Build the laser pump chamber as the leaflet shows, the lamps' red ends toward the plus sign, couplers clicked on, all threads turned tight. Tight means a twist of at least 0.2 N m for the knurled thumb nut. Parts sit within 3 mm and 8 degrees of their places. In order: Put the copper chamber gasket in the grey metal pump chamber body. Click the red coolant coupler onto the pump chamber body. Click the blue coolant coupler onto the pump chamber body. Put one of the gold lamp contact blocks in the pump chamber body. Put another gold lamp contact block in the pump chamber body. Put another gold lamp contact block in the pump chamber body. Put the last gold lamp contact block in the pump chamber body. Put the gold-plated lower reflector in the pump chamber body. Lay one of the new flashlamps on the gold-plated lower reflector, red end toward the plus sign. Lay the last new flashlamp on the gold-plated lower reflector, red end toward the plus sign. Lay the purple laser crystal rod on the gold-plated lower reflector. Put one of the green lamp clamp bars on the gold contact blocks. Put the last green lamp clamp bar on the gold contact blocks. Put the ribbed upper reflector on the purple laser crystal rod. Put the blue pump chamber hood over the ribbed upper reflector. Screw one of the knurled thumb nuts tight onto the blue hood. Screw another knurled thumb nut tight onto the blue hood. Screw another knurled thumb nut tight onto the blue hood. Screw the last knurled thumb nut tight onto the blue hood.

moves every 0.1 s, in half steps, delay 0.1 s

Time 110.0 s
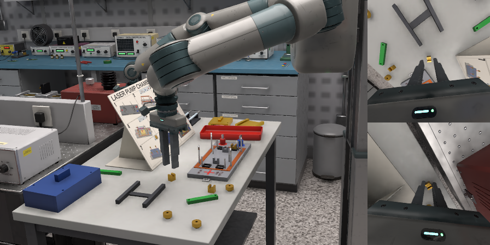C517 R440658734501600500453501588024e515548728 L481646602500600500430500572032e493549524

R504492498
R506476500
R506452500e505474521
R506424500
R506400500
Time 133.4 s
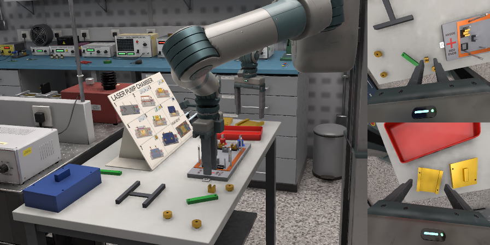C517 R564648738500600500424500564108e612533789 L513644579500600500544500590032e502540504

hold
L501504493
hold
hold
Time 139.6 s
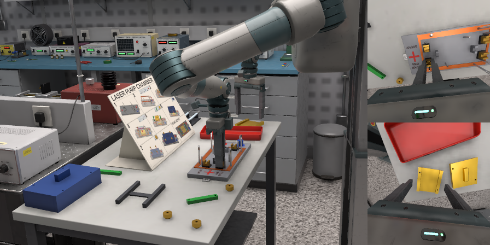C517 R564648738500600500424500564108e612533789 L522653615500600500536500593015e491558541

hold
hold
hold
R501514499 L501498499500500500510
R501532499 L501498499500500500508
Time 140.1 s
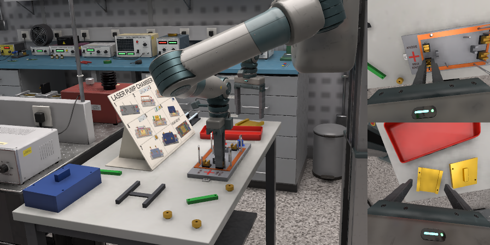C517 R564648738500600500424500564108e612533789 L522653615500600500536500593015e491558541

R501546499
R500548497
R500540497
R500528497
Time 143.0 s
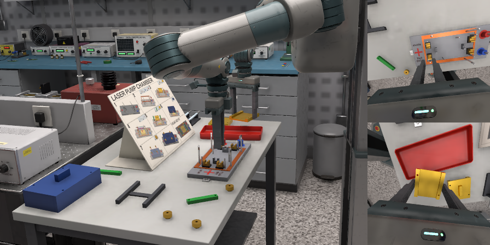C517 R555643721500600500420500561089e595537788 L522635613500600500535500594023e488546539

R444472364500486500500 L475502419501482499500
R446472363500486500500 L472514402501474499500e541492384
R449472363500486500500 L471524395500466500500e549498379
R450472361499484501500 L472530393500458500500e557502383
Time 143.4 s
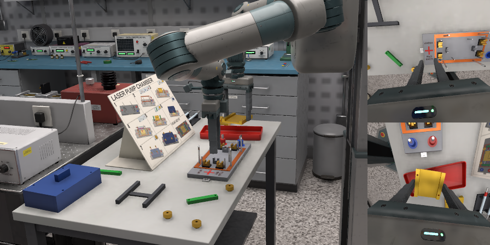C517 R545639700501600500416500555089e567543779 L517636601500600500525500597034e492544526

R453472361499484501500 L471534395500454500500e561502387
R454472362499484501500 L472536396500450500500
R456474361500486500500 L469534393500452500500
R457474360500486500500e375512367 L468532389500456500500
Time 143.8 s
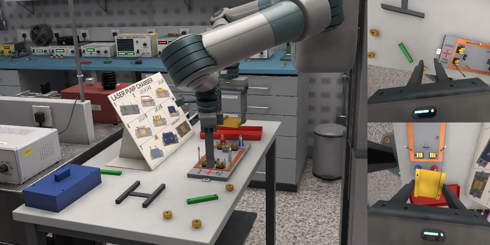C517 R537635678500600500412500547089e542547762 L512641584500600500500500600034e501544507

R457476360500488500500e386506364 L466528393499462501500
R458476361499488501500e399498362 L468524403499470501500
R460482365499490501500 L474524423499478501500
R464490375499490501500 L482524447500484500500
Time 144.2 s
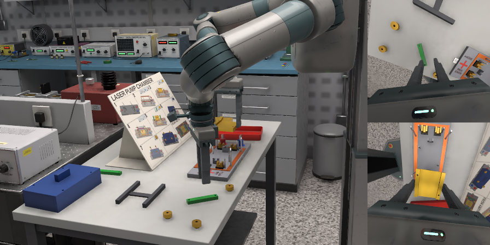C517 R530632656500600501409500541089e523549741 L507646568500600500479500598034e513544492

R471502395497492500500 L489520468
R477516420497492500500
R486532448 L500504494499498501500
R492550473
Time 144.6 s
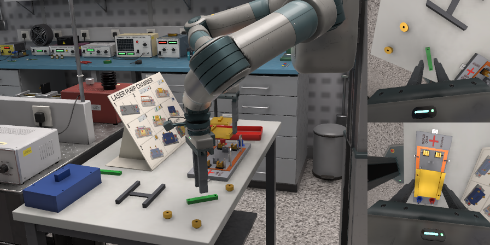C517 R525633639501600500407500537089e513551723 L505649562501600501474500597034e517544487

R498558490
R501558499e508534488
R503544500
hold
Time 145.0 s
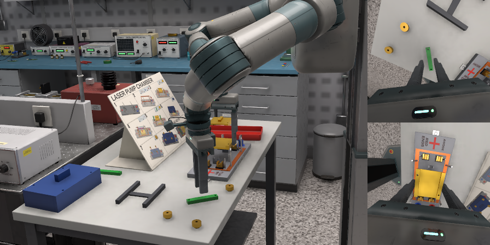C517 R525642637500600500407501536089e514557719 L505649562500600500474500596034e518544487

hold
hold
hold
hold
hold
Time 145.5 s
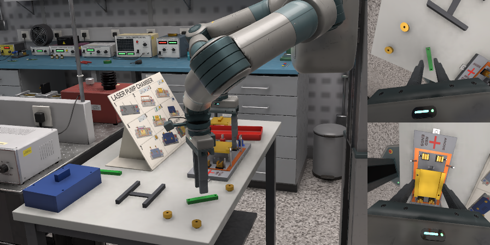C517 R525644637500600500407500536089e514558719 L505649562500600500474500596034e518544487

hold
R504498504 L503496506
hold
hold
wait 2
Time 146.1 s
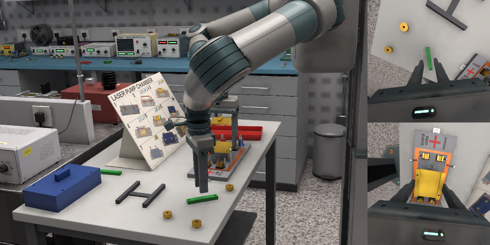C517 R525644637500600500407500536089e514558719 L505649562500600500474500597034e517544487

hold
R501500501501500501500
R500506500
R500510500
R501512501
R501510501
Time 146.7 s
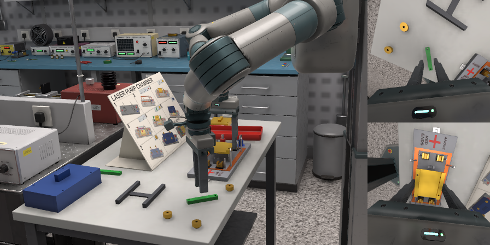C517 R525645637500600500407500536089e514559719 L505649562500600500474500596034e517544487

R503510503
R503512503
R503512503
R501512501
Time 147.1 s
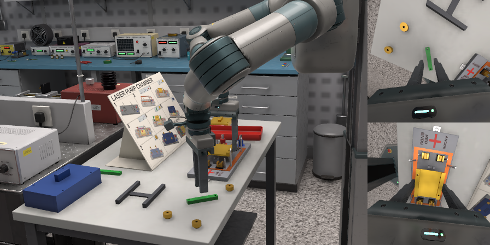C517 R525647637500600500407500536089e515560718 L505649562500600500474500596034e517544487

R501512501
R501512501
R501512501
R501510501
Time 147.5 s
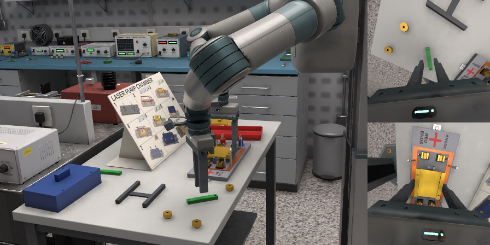C517 R524650637500600500407500536089e515562718 L505649562500600500474500597034e517544487

R503510503
R503510503
R503512503
R501512501
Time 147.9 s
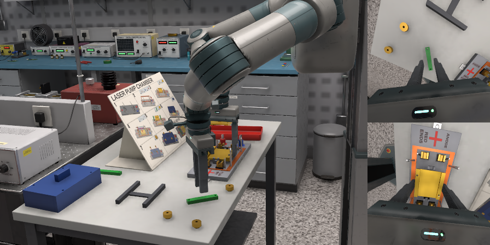C517 R524652637500600500407500536089e516563718 L505649562500600500474500596034e517544487

R503512500
R503510500
R503510500
R501510501
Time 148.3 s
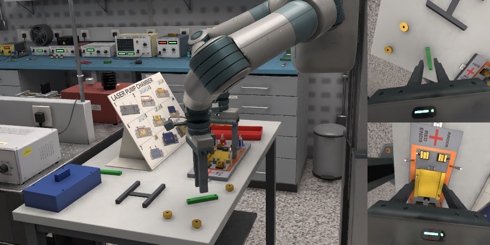C517 R525654637500600500407500536089e516564718 L505649562500600500474500596034e517544487

hold
R501498501
hold
hold
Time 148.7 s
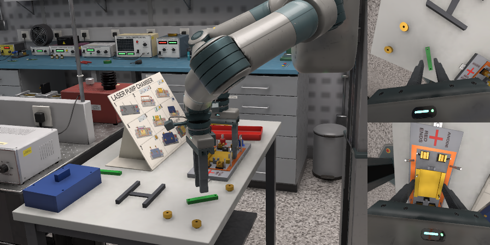C517 R525654637500600500407500536089e516564718 L505649562500600500474500596034e517544487

hold
hold
hold
R503498500500500500510
R501496501
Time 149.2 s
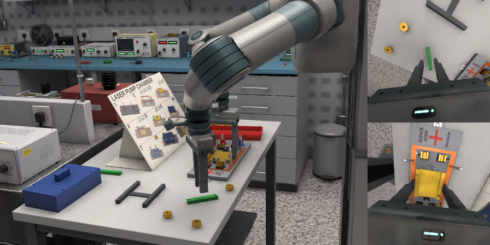C517 R524654637500600500407500536089e516564718 L505649562500600500474500597034e517544487

hold
R503492503
R503480503
R503464503
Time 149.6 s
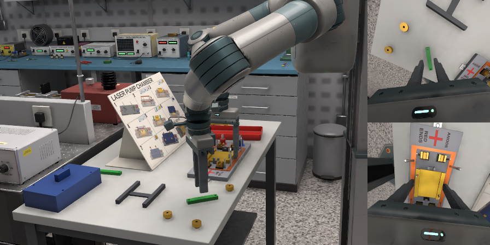C517 R524654637500600500407500536099e516564718 L505649562500600500474500596034e517544487

R501438501
R503414503
R503400503
R502398510e482430513
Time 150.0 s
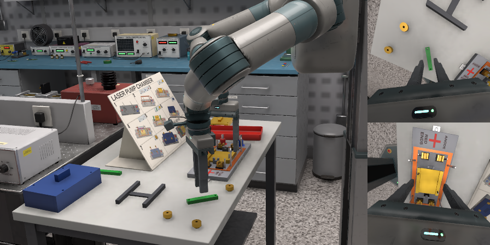C517 R524646637500600500407500536099e515560719 L505649562500600500474500596034e517544487

R502408524
R498422545500500500460
R495438575500502500460
R491452602500502500460
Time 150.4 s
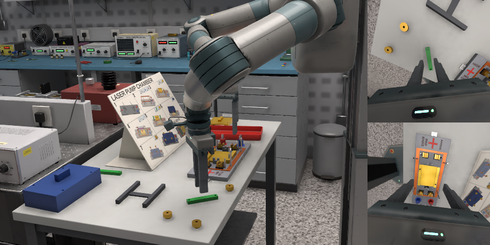C517 R524631640500600500407500536097e513549723 L505649562500600500474500596034e517544487

R489466625500502500460
R488478635500502500466e575456633
R486490642e588462631
R485498643e596464625
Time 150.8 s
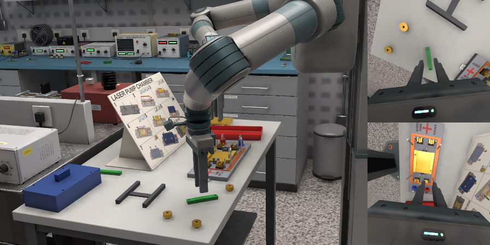C517 R522624657500600500407500537024e521542741 L505649562500600500474500597034e517544487

R484504645501502499500
R481506645
R479510643500502500500
R479514643500502500500
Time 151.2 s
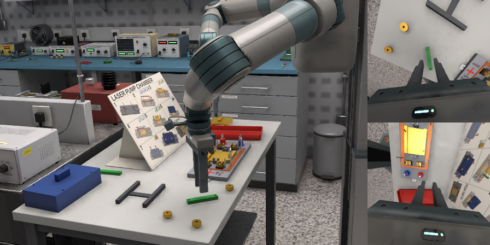C517 R519624680500600500407500538024e537537761 L505649562500600500474500596034e517544487

R479518643e604482574
R478522642e596486561
R477522641e589488552
R475522639e580488543
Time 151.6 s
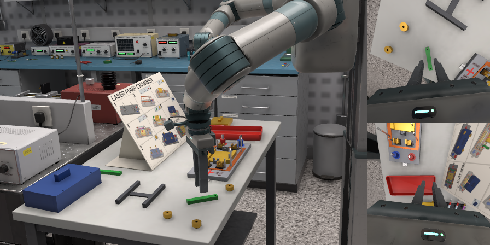C517 R515627703500600499408501538024e555534774 L505649562500600500474500596034e517544487

R474522641
R472522639
R469522639
R469524639501498501500
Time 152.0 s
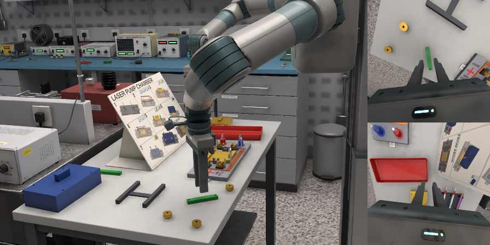C517 R510631725500600499408500538024e567533781 L505649562500600500474500596034e517544487

R468526638
R468530635501496501500e519500507
R472536620
R476542604
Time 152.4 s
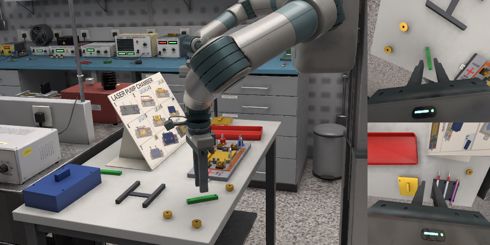C517 R505636747500600499407500537024e574533783 L505649562500600500474500596034e517544487

R483542573
R491540547
R496526521
hold
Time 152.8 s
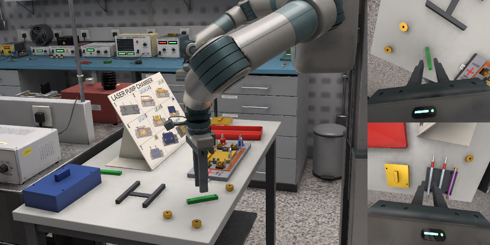C517 R501643761500600499407500536024e574535783 L505649563500600500474500596034e517544487

hold
hold
hold
R501498499
hold
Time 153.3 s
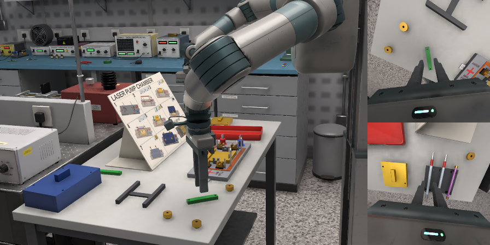C517 R501645762500600500407500536024e573536783 L505649562500600500474500596034e517544487

R500498497
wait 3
R501514496500498500500
R501530496
R501542496
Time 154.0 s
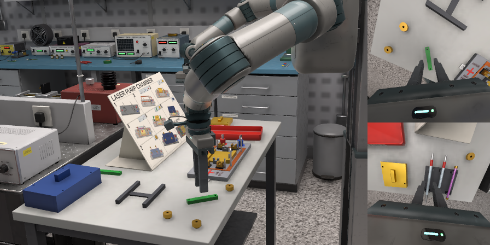C517 R501645762500600500407500536024e573536782 L505649562500600500474500596034e517544487

R503544497
R501536499
R501524499
hold
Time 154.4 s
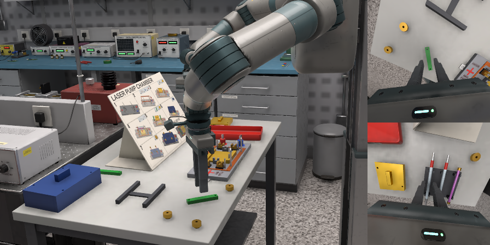C517 R501652762500600500407500536024e571539781 L505649562500600500474500596034e517544487

R501504499
hold
hold
hold
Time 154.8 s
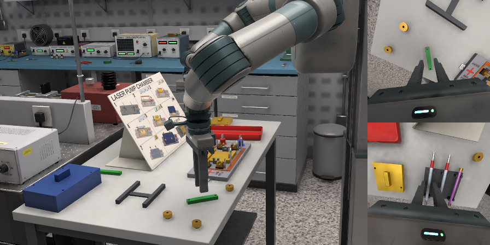C517 R501654762500600500407500536024e570540781 L505649562500600500474500597034e517544487

R501498499500500500483
hold
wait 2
R503488500
R503472500500500500497
